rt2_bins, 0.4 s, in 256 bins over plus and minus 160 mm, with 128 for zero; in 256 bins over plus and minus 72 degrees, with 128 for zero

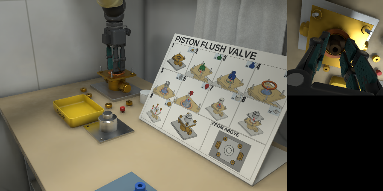R 856 233 107, 0 0 -100, 2 -100 0, 32. Camera 332 -757 437, 51 77 -38, 83 -55 0

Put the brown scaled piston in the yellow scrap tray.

0 128 128 125 128 128 128 181
